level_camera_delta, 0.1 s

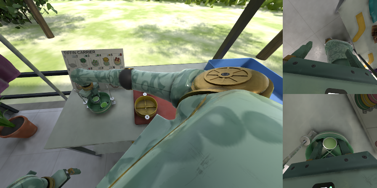R -323 543 389, -1 100 0, 38 0 93, 50. L -357 616 -58, 0 100 0, 65 0 76, 110. Base. Head -50 52. Camera 1385, 0 78 62, 100 0 0

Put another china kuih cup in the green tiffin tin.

R501481500500500500500
